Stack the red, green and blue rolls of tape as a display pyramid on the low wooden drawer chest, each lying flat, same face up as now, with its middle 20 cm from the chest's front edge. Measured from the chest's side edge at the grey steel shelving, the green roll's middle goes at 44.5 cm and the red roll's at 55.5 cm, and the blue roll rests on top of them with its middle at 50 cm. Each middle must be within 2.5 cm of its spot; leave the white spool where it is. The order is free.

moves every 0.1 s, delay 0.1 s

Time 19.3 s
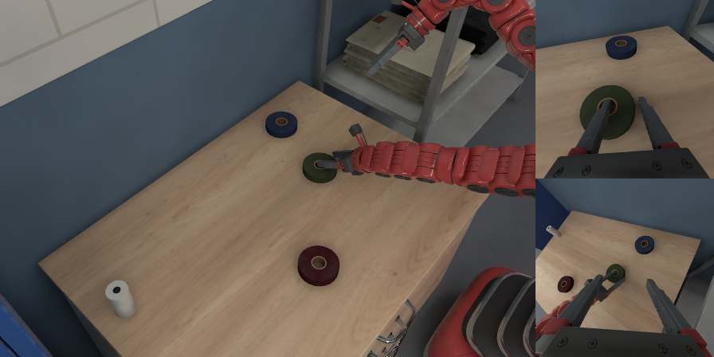C548 R566686511437577490527534590080e643648485 L541748491451562561578500563046e614687423

L501499499500500500460
L501499500500500500490
L501499500500500500490
L501498500500500500490
L501492500
L501485500
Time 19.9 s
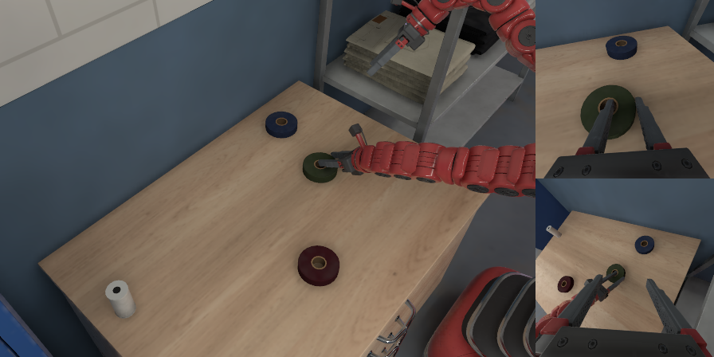C548 R566686511437577490527534590080e643648485 L541748491451562561578500563038e614687423

L500474500
L501470500
L500475499
hold
hold
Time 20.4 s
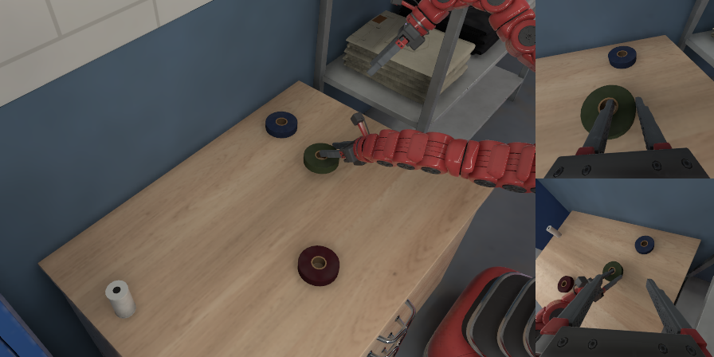C548 R566686511437577489527534590080e643648485 L541739491451562561578500563038e617685425

hold
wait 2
L502498491500499500500
L503497480500497500500e510507490
L505497465500495500500
L506495454500492501500
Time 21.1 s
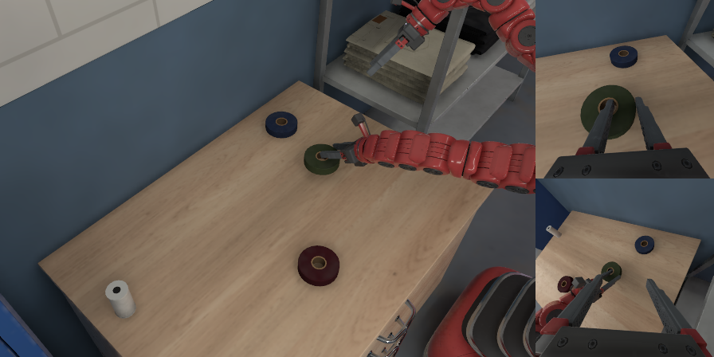C548 R566686511437577489527534590080e643648485 L542738487450562560577499564038e621687422

L509498444500490500500
L508497439500488501500
L508499437500487500500
L508499437500486500500
L509501437500486500500
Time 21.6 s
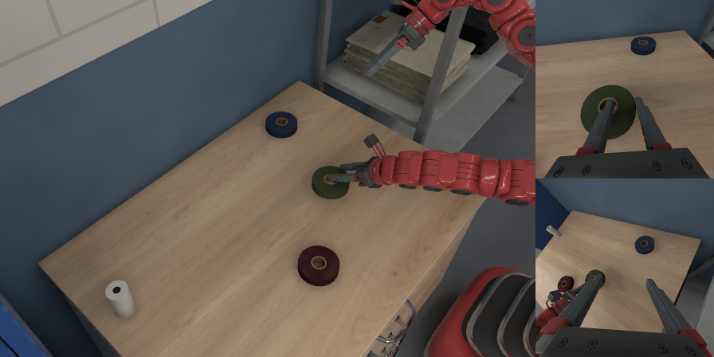C548 R566686511437577489527534590080e643648485 L545738462441562552566499575038e636690413

L508502437500487501500e526507477
L509507439500490501500e521510470
L508511443500493500500e515512466
L507519457
L504524473499498500500
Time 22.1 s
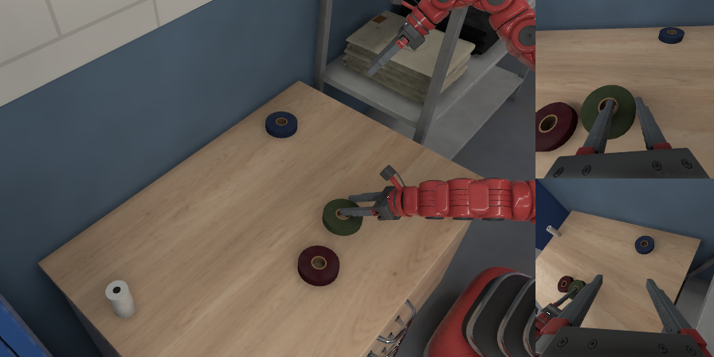C548 R566686511437577489527534590080e643648485 L549740435434562543553499585038e645695400

L502522487
L501516494
L501507498
hold
hold
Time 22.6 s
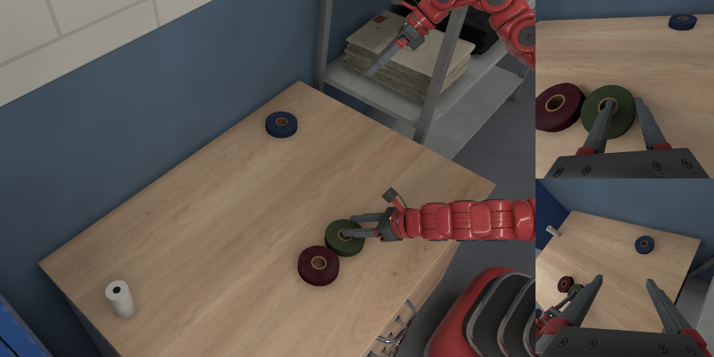C548 R566686511437577490527534590080e643648485 L550748431433562541552500585038e645697397

hold
R501494502501500501500 L500499500500500500511
R501489505503501502500 L500498500
R501483508505502503500
R501480510507503503500 L500496500
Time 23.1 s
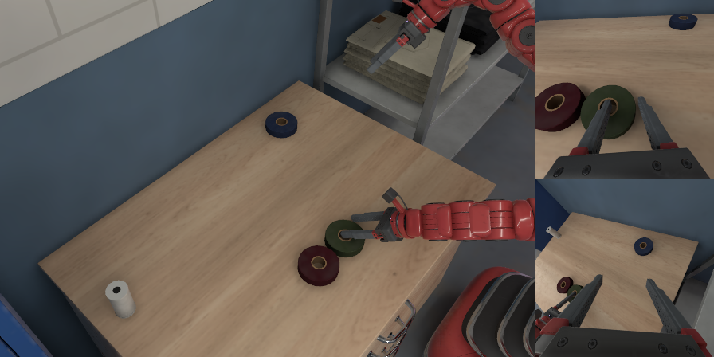C548 R566683512436576492527532591080e643647485 L550748431433562541552500585049e645697397

R500477512509503504500 L500488502
R501475514511503505500 L499479505
R501473515512503506500 L496467515
R501474514513504506500 L492460526e492483528
R500474514513504506500 L488456536501502501500e487480532
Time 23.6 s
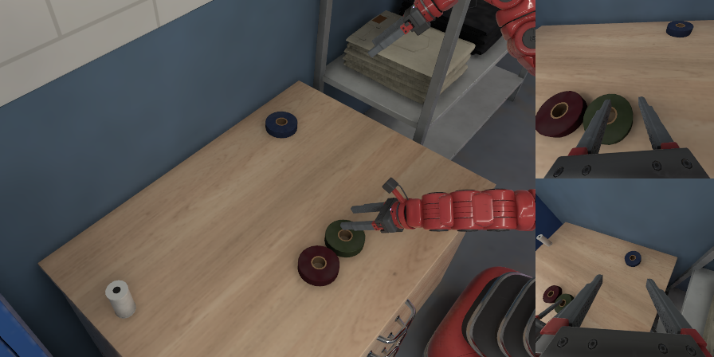C548 R566674518431572505529521593080e642646481 L549740434433562541552500585049e645695401

R500473514513504506500 L487456543502503501500e483480531
R500473514512504506500 L485456546502505502500
R501472515512504506500 L486457548502506502500
R501474514510504506500 L487459549502507502500
R501477511509503504500 L486458550502507502500
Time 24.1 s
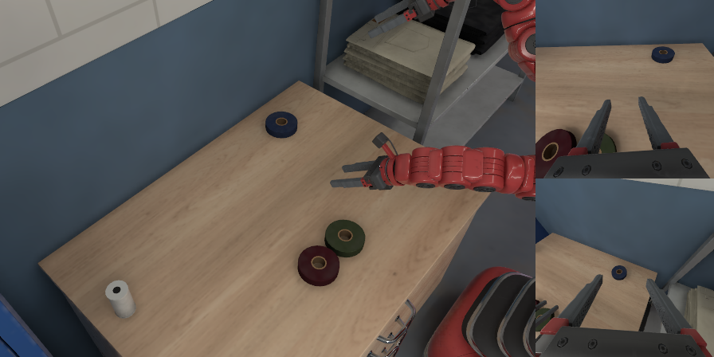C548 R566661525425561524534505594080e641646475 L542720455435560547558500581049e636684417

R501481508506502503500 L486459550503507502500
R501485506505502502500 L485459550503507502500
R501491504 L486459549503508503500e472482521
L486459549502508503500e470482519
R501498500500500501500 L486460549503509503500
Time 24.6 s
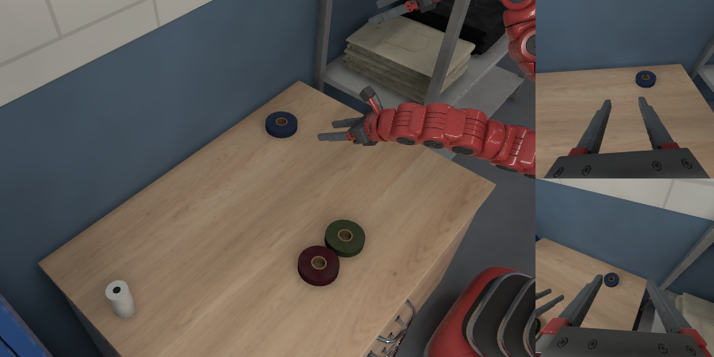C548 R566656528424558530536500593080e641645474 L535702478438556556567499575049e625674428

L485460550503508503500
L485461550503508503500
L485459550503508503500
L486461550503508502500
L485461550503508502500
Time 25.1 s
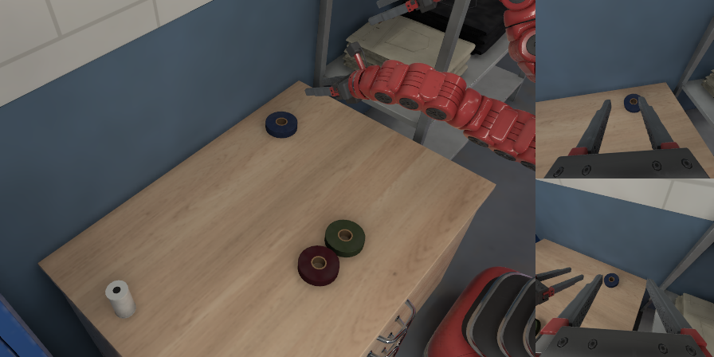C548 R566656528423557529536500593080e641645474 L528685501444551565575499566049e611663437

L485462550502507502500
L485464550502507502500
L485465548502506502500
L486468544502505502500
L489475533502504501500
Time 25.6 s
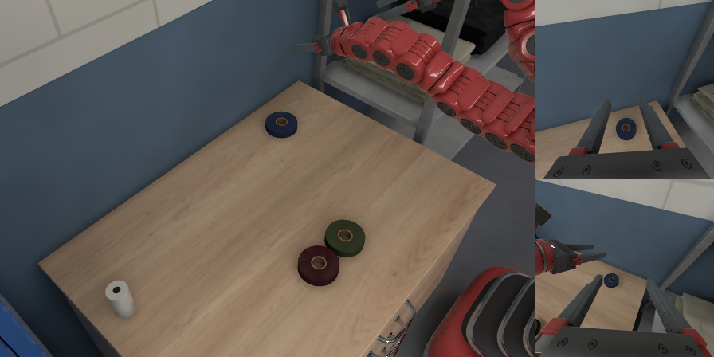C548 R566656528423557529536500593080e641645474 L521670524449548571581500558049e593648443

L492482523
L495489511
hold
hold
hold
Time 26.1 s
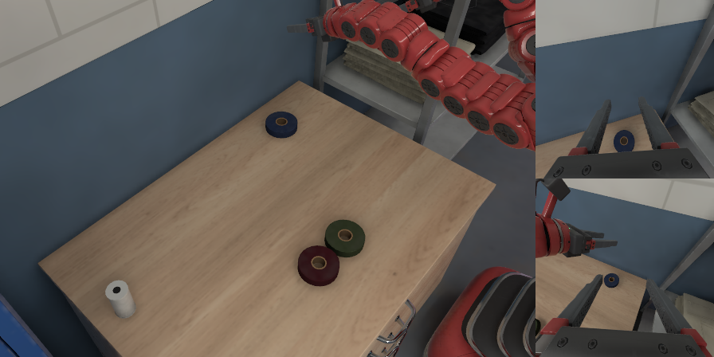C548 R566656528423557529536500593080e641645474 L519665530450547573582500557049e587642444

hold
hold
hold
R502498500
R502497500
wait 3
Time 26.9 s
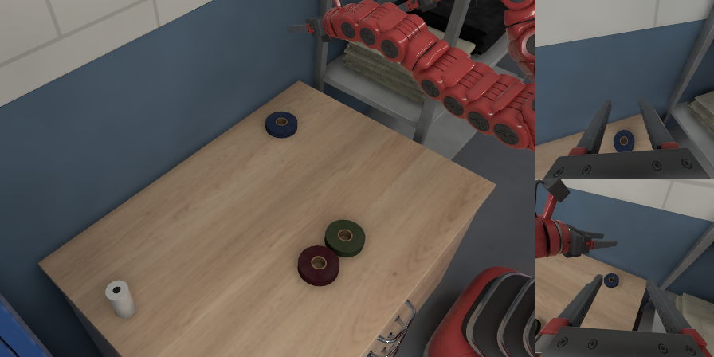C548 R566656528423557529536500593080e641645474 L519666530450547573582500557049e587642444

hold
R501501499 L501501499
R501505499e500507502 L501505499e498506500
R501510499e499513503 L501510499e498512500
R501516500e499518503 L501515500e498517500
R501520500e499522502 L501520500e497520500
R501525500e500526502 L501524500e498524500
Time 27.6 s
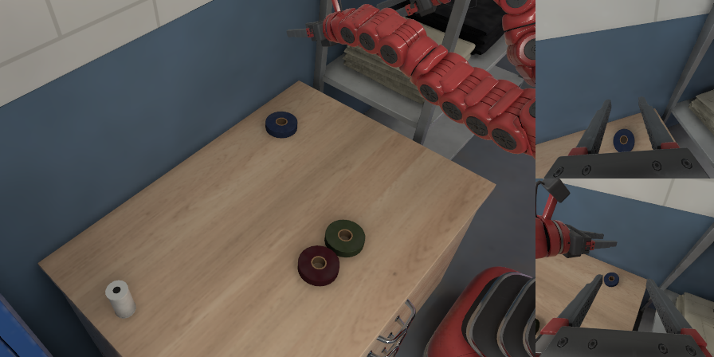C548 R566659528423557529536500593080e641648474 L519669530450547573582500557049e587645444

R501529499e501529501 L501529500e498528500
R501533499e501532501 L501533500e498530500
R501530500e501530501 L501530500e498529499
R501528500e500529502 L501528499e498528499
R501525500e500527502 L501525499e498526500
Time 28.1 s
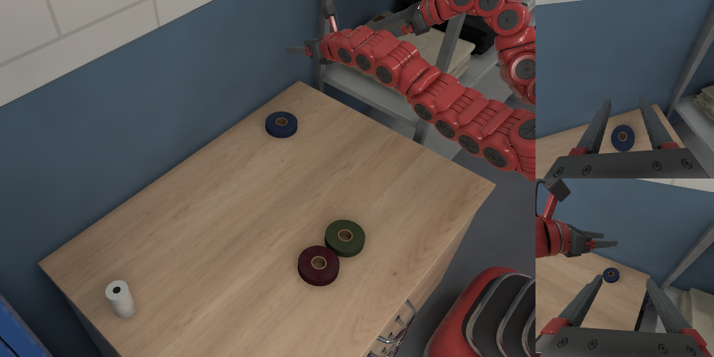C548 R566674528423557529536500593080e641664474 L518684530450547573582500557049e587660444

R501525500e500527502 L501526499e498526500
R501525500e500527502 L502525500e498525500
R501526499e500527502 L501526500e498526500
R501524499e500526502 L501524500e498525500
R501524499e500526502 L501525500e498525500
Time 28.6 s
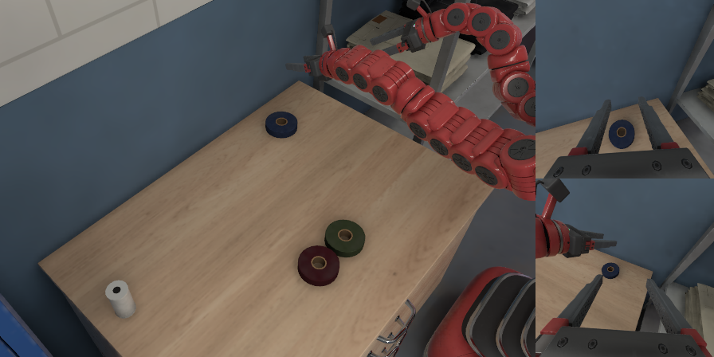C548 R566686528423557529536500593080e641676474 L519696530450547573582500557049e587672444

R501523500e499525502 L501523500e498524500
R501525500e500526502 L501525499e498525499
R501526500e500527502 L501525499e498525499
R501524500e500526502 L501524499e498525500
R501524499e500526502 L501524500e498525500
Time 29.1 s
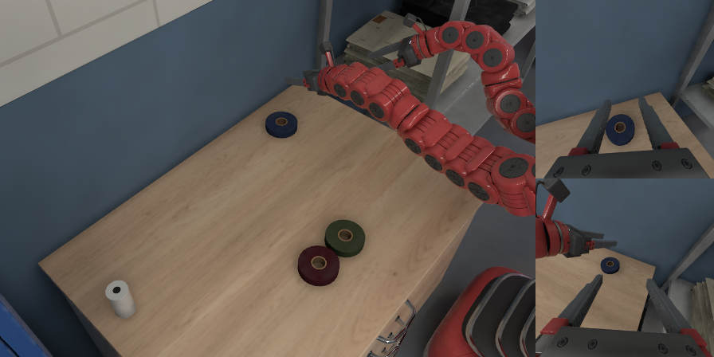C548 R566698528423557529536500593080e641687474 L519708530450547573582500557049e587684444

R501524499e499526502 L501524500e498525500
R501526499e500527501 L501526500e498526500
R500525500e500526502 L501525500e498525500
R501525500e500526502 L501524500e498525500
R501524500e500526502 L501524500e498525500
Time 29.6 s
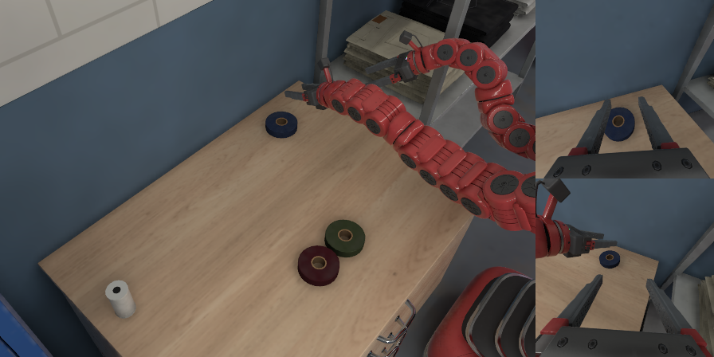C548 R566708528423557529536500593080e641697474 L519718530450547573582500557049e587693444

R501526500e500527502 L501525499e498526500
R500524500e500526502 L501524500e498525500
R501524499e499526502 L501524500e498525500
R501521499e499525502 L501521500e498524500
R501518499e498522502 L501518499e498522500
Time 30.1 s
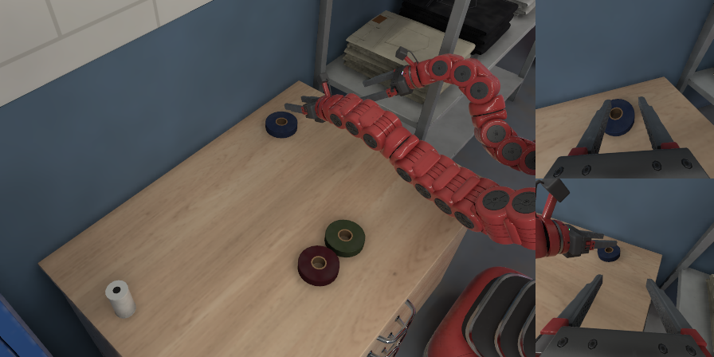C548 R566721528423557529536500593080e641710474 L519731530450547573582500557049e587707444

R501513500e499516503 L501513499e498516500
R501508500e500510502 L500508499e498510500
hold
L501500500
hold
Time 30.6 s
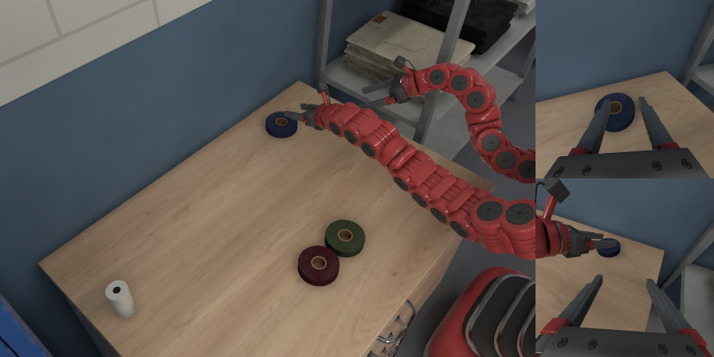C548 R566725528423557529536500593080e641715474 L518735529450547573582500557049e587712444

hold
hold
L498503506
L495508512
L492517517e486492509
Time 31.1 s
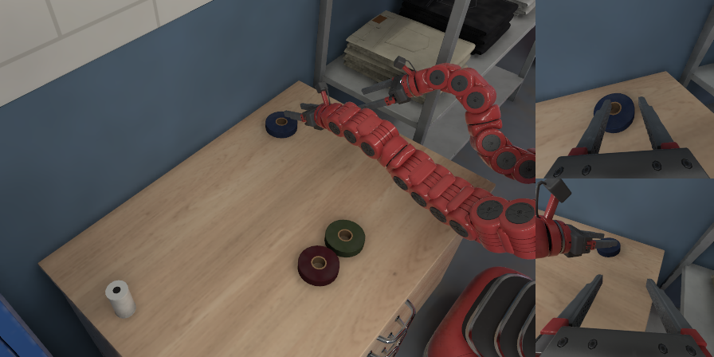C548 R566726528423557529536500593080e641715474 L518736531450547573582500557049e587711444

L490521516e486495513
L492522513e491499513
L495519507e494501510
L497514503501500501500
L499511501
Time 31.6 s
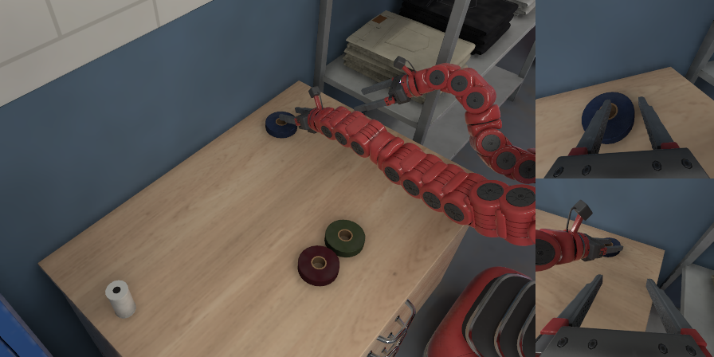C548 R566726528423557529536500593080e641715474 L515746537450547573583500556049e581710449

hold
R501499500 L501502499
L501500499
L501499499500500500460
L501498500500500500460
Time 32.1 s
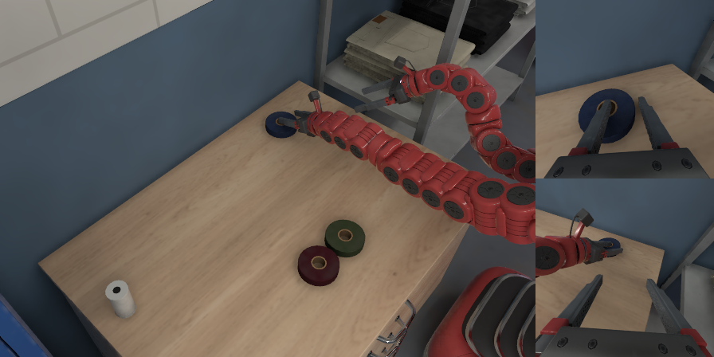C548 R566726528423557529536500593080e641715474 L514748537450546573583500556049e581710449

L501499499500500500460
L501499499500500500460
L501499499500500500490
L501499500500500500490
L501498500500500500490
L501492500
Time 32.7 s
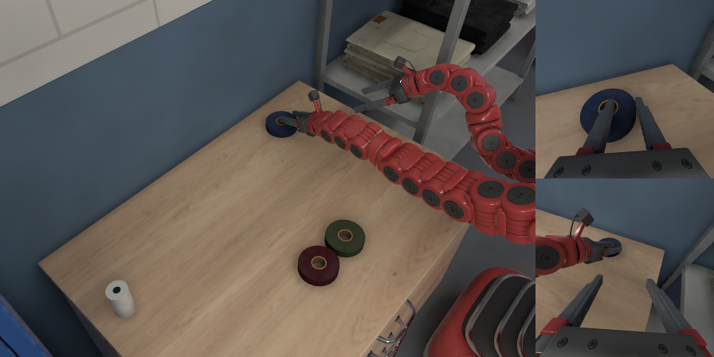C548 R566726528423557529536500593080e641715474 L514748537450547573583500556038e581710449

L502485500
L501473500
L502469500
L501475500
L501486499
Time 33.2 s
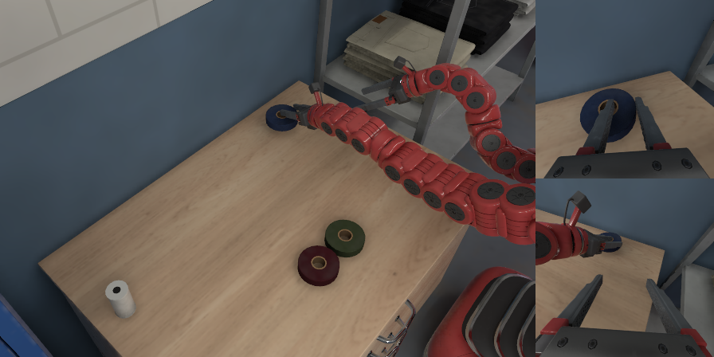C548 R566726528423557529536500593080e641715474 L515739537450547573583500556038e582709449

L500495499
hold
hold
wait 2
L502489495
L504480488
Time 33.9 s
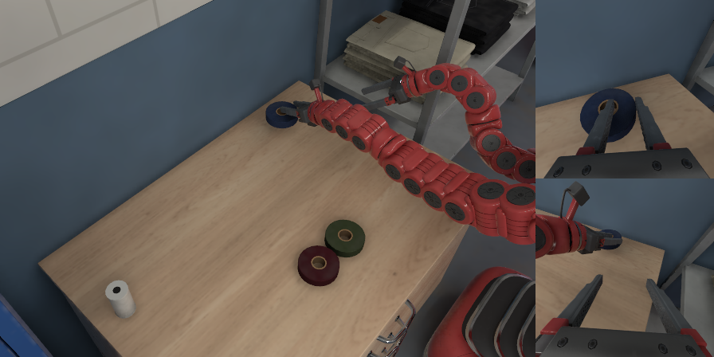C548 R566726528423557529536500593080e641715474 L515738537450547573583500556038e582709449

L507472475e509507487
L511471461
L513471449500501500500
L515475442
L515479439
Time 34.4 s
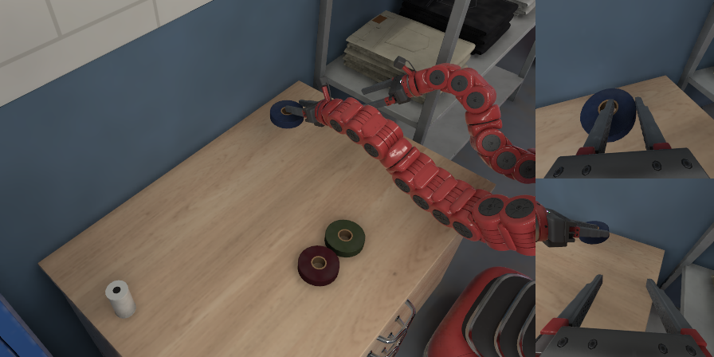C548 R566726528423557529536500593080e641715474 L519725519450546573583500556038e589715442

L516483438
L516486437499502499500
L516488437
L516489436
L517491437499502500500
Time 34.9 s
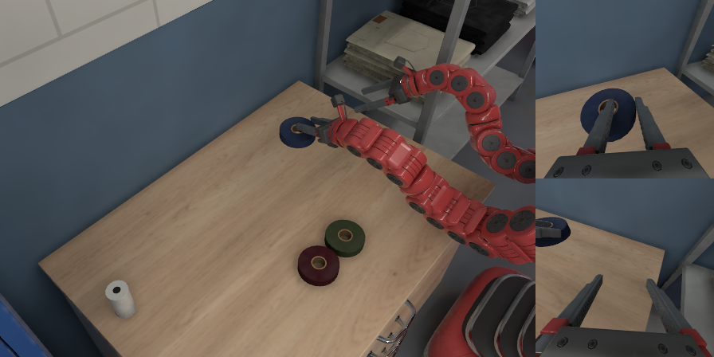C548 R566726528423557529536500593080e641715474 L526719491451546574583500555037e595720431

L516493436
L516494436500502500500e500504467
L516496437500502499500e496507460
L515496437e486514440
L515498437499502500500e481517421
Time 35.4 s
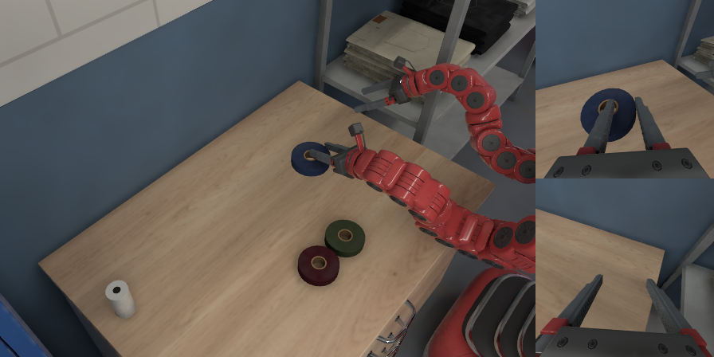C548 R566726528423557529536500593080e641715474 L532716466452546575584500554037e597722419

L517502436e484517411
L518505435e494513415
L518507435500502499500e502511422
L517513437e510512427
L516520440e519515428
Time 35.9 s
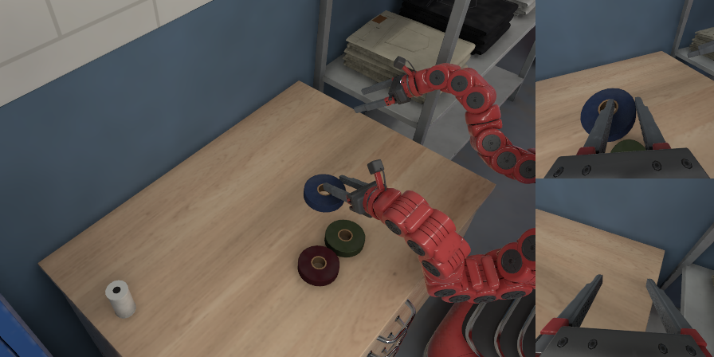C548 R566726528423557529536500593080e641715474 L539718438453546575585501553037e593728385

L514534449e530520433
L511545461500501499500e538521441
L507547476e538520458
L504541488e530516477
L502531495
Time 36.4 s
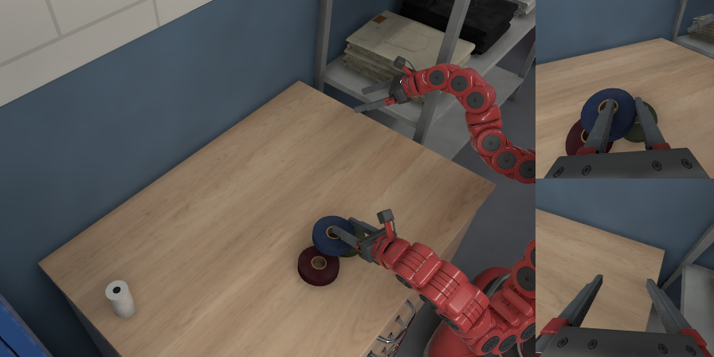C548 R566726528423557529536500593080e641715474 L544736419454547576586500551037e609738356

L501520499
L501509499
L501502500
hold
hold
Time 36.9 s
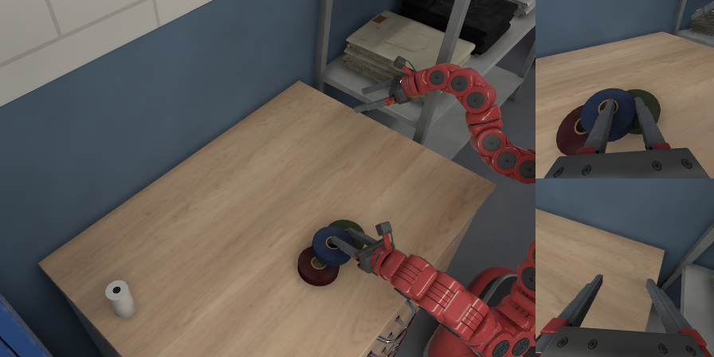C548 R566726528423557529536500593080e641715474 L544741419454547576586502551037e612741355

L501499500501500499513
hold
L501498500
L500496500
L499486499
L497478496500499500500
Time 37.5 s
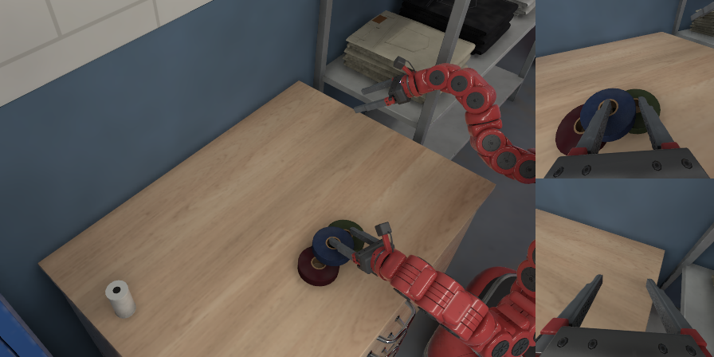C548 R566726528423557529536500593080e641715474 L544741419454546576586500551050e611740355

L488470487500496500500
L479468478500493500500
L472473471500487499500
L470479470500482500500e495483487
L472487470500478500500e503487489
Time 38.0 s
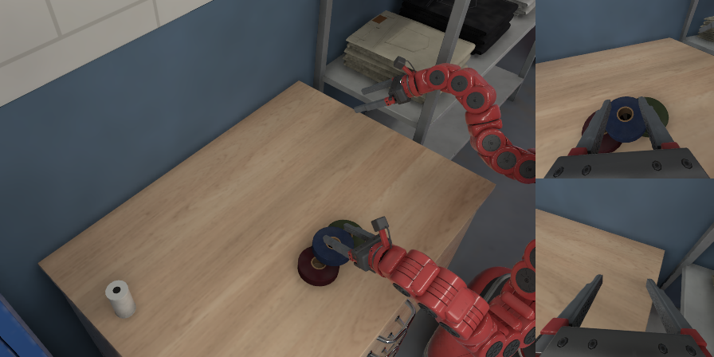C548 R566726528423557529536500593080e641715474 L537730412449547572582500558050e605734352

L474491472500477500500e505491494
L475494473500477500500e502498506
L475494474500477501500e496507526
L476494474500477501500e492512540
L477494473500477500500e490510545
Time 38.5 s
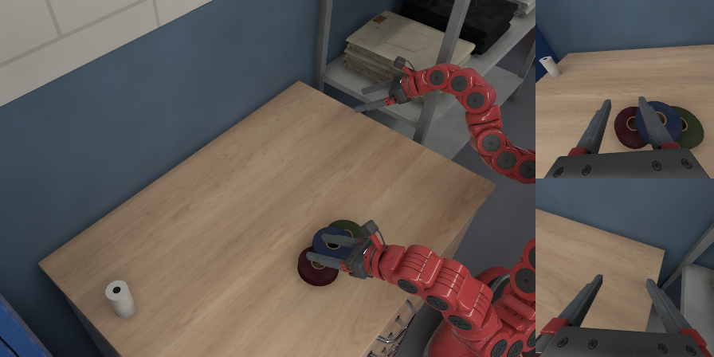C548 R566726528423557529536500593080e641715474 L525727400428547551558500582050e605731352

L477496471500477500500e489505543
L476496470500477500500e489502540
L476498469500478500500e488500537
L476497470500479500500e486497532
L480497474499483500500e487496524
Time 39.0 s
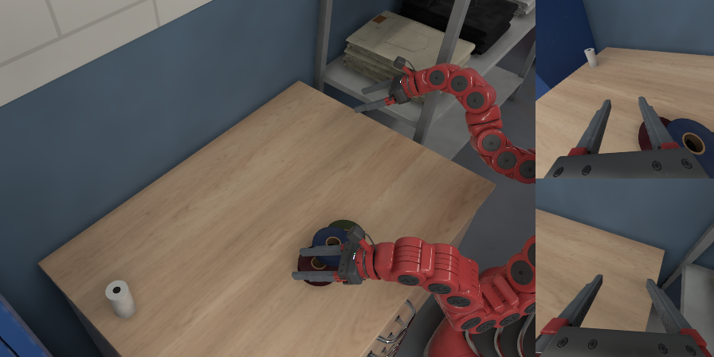C548 R566726528423557529536500593080e641715474 L513725386415547522524499597050e599733373

L484497481499487500500e489496516
L491498489e493498509
hold
hold
hold
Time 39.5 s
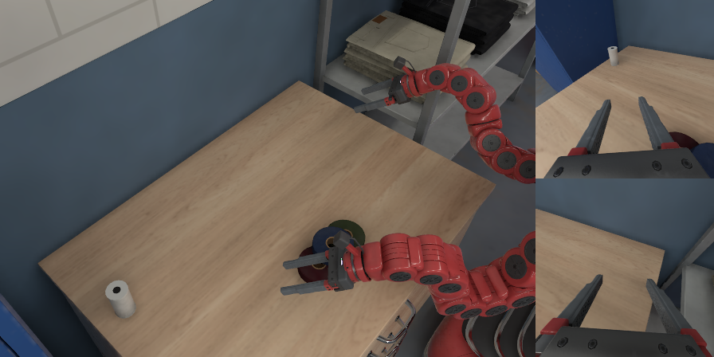C548 R566726528423557529536500593080e641715474 L507725379412547509510499599050e596732377

hold
hold
hold
hold
hold
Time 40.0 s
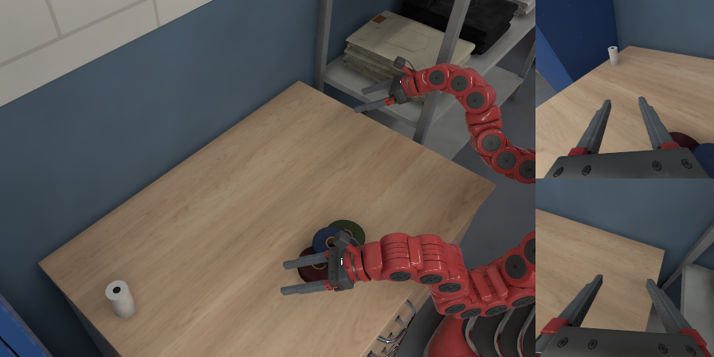C548 R566726528423557529536500593080e641715474 L507725379412547509510499599050e596732377

hold
hold
hold
hold
hold
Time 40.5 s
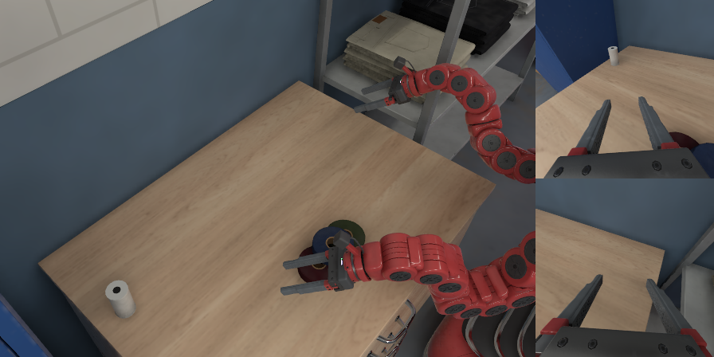C548 R566726528423557529536500593080e641715474 L507725379412547509510499599050e596732377

done
